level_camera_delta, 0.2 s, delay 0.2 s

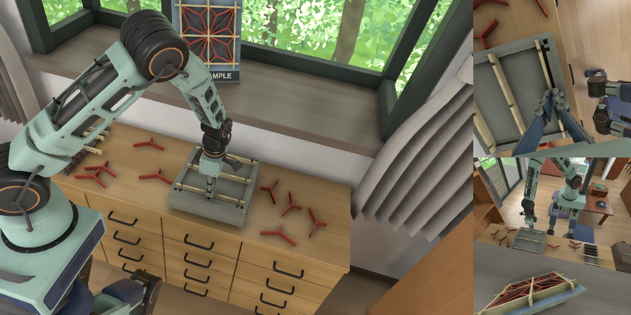R 10 825 686, 0 100 0, -25 0 -97, 5. Base. Camera 934, 8 69 72, 99 -12 0

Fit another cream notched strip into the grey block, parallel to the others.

R500500500500500500513 B500500500
